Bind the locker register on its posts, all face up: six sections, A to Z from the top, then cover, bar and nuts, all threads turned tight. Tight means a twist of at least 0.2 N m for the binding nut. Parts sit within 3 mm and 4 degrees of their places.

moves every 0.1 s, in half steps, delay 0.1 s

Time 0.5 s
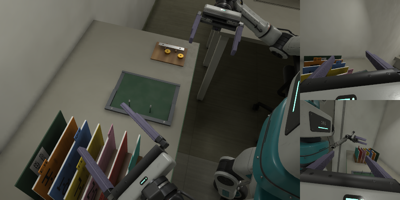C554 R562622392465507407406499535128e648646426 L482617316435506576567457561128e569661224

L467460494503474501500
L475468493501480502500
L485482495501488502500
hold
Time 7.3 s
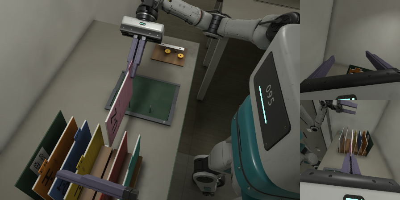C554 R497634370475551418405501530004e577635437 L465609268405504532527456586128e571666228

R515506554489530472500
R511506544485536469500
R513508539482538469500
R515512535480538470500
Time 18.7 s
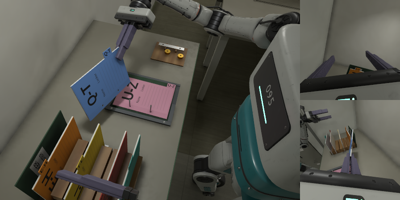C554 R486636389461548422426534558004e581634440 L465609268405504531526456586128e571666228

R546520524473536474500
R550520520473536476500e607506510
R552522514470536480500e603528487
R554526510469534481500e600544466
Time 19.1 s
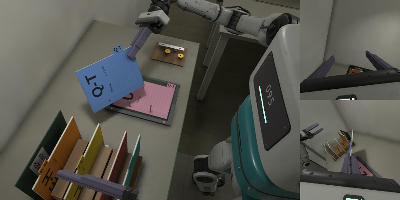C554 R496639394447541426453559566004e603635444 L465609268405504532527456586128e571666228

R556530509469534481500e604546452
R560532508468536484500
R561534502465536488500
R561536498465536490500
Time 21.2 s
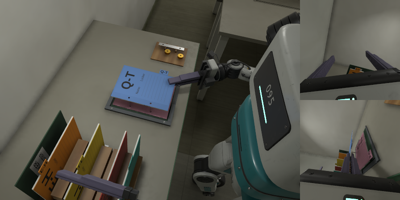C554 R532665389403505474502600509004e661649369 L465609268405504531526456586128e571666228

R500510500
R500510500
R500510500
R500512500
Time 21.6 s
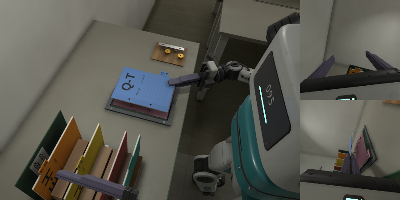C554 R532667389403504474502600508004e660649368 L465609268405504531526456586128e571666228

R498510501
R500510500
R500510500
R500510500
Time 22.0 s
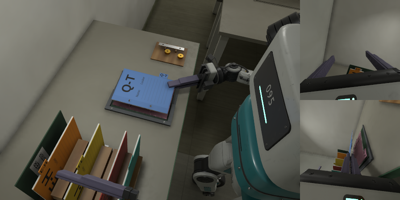C554 R532670389403504474502600509004e659650367 L465609268405504531526456586128e571666228

R500510500
R500510500
R499510498
R499510498
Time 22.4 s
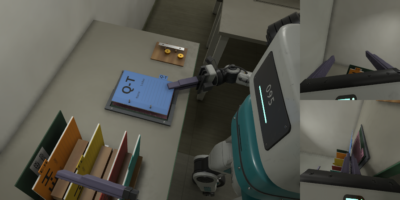C554 R532672389403504474502600509004e659650367 L465609268405504531526456586128e571666228

R500510500
R500508500
hold
hold
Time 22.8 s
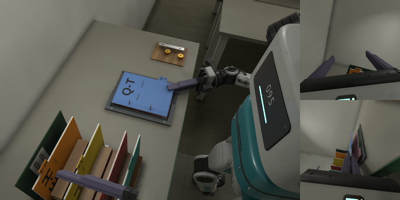C554 R532674389403504474502600509004e658651366 L465609268405504531526456586128e571666228

hold
R500500500500500500512
hold
hold
hold
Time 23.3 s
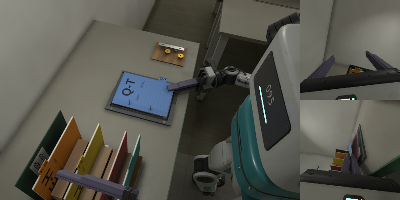C554 R532675389403505474503600509016e658651367 L465609268405504531526456586128e571666228

hold
hold
R514498504
R536498511
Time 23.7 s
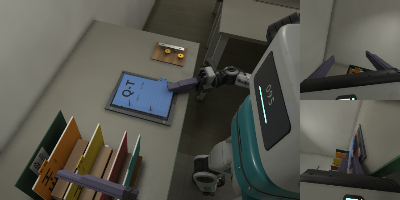C554 R532674389403504474502600509017e658651367 L465609268405504531526456586128e571666228

R558490517503498501500
R571478519507494505500
R558468513516486512500
R529462502528474516500
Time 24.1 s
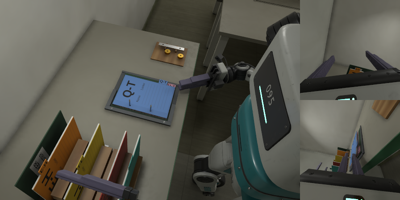C554 R546671392404504471500599513016e663645365 L465609268405504531526456586128e571666228

R505458493535468521500
R494454485536466523500
R487452477538466522500
R481450471538468522500
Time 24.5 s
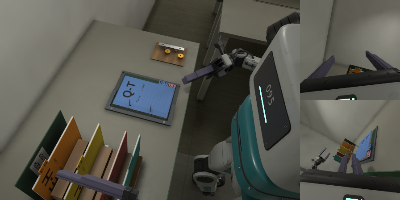C554 R547661390414501449479591537016e663647376 L465609268405504531526456586128e571666228

R475452464535468521500
R468452456535466521500e456528571
R461454448537466520500
R457458441537468520500
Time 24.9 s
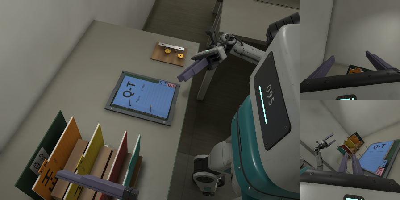C554 R540650381429506429454572552016e656652392 L465609268405504531526456586128e571666228

R453464434536468523500
R450468429536468523500
R448474424535468521500
R443480420535468521500
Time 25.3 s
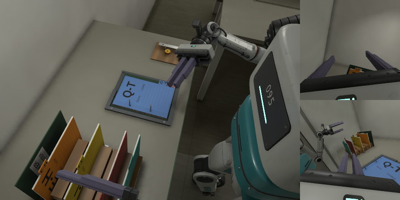C554 R529643366447518417430547554016e638656412 L465609268405504531526456586128e571666228

R445486419537468520500
R447492422537470520500e347488539
R449500423535470521500e348490508
R453506421535468521500e351486488
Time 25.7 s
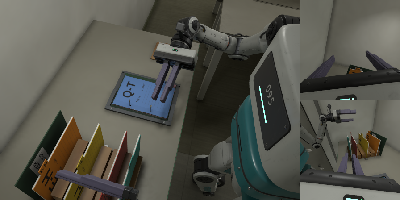C554 R517640349465536414412520544016e606654428 L465609268405504531526456586128e571666228

R458512423531472519500
R464520424521480513500
R471526429513488506500
R479532436
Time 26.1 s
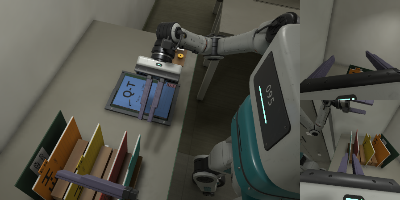C554 R507644333476551417404501529016e578651423 L465609268405504531526456586128e571666228

R485532442
R489530449498500501500
R492522461
R495516475
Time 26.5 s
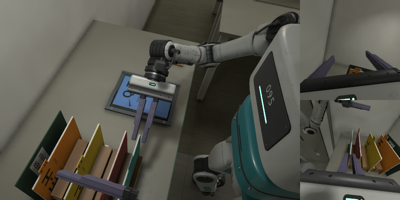C554 R504650321477552418404500527016e572654415 L465609268405504531526456586128e571666228

R497508486
hold
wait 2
R500500500500500500484
hold
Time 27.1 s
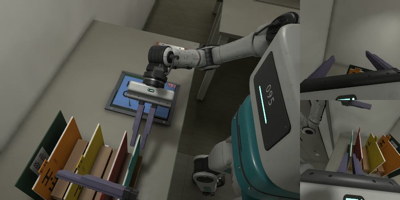C554 R503652318476551418404500528016e571655413 L465609268405504531526456586128e571666228

hold
hold
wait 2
R500492504
R502474512
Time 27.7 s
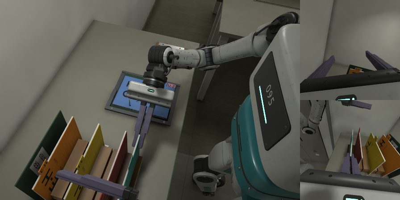C554 R503652318476551418404500528004e571655413 L465609268405504531526456586128e571666228

R508456526
R512446546e500482528
R517444571e512480541
R524452590e531476554
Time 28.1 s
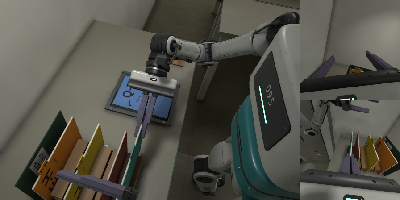C554 R505644324476552418404500528004e570652417 L465609268405504531526456586128e571666228

R528464601e548476560
R529474608e559476559
R528484610e565478553
R528492610e568480546
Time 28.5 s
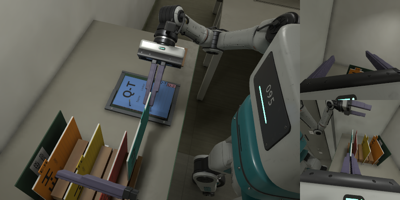C554 R511635346476552418404500528004e580646429 L465609268405504532527456586128e571666228

R526496602497504495500e566480539
R516500585496516484500e560484528
R507504565493526476500
R501506550488534470500
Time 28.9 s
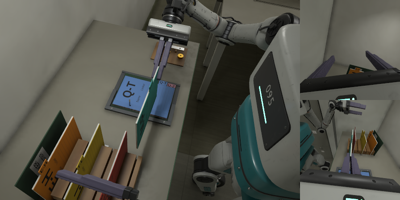C554 R517634368474551418406505533004e594642438 L465609268405504532527456586128e571666228

R500508544484538468500
R499510542480538470500
R498512540479538471500
R499514539477538472500
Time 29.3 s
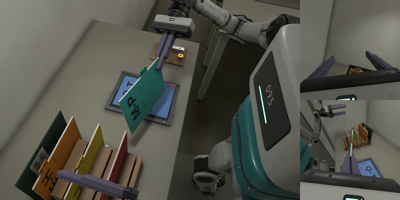C554 R517635379463549421422531555004e606641439 L465609268405504531527456586128e571666228

R502516536476538474500
R505520534474536475500
R506522531471536477500
R509524527470538480500
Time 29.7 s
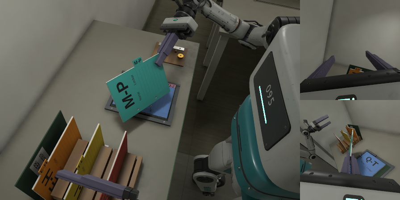C554 R518639387450543425449556566004e619645435 L465609268405504531526456586128e571666228

R511526524470538483500
R514528520466538485500
R515530514465536488500
R518534508466536489500e564530406
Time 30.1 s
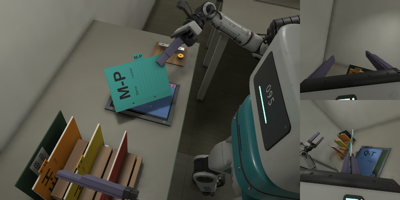C554 R521645393433533433478577560004e633652422 L465609268405504531526456586128e571666228

R521536504466536492500
R524536498465536495500
R525538491464536497500
R524542486463536500500
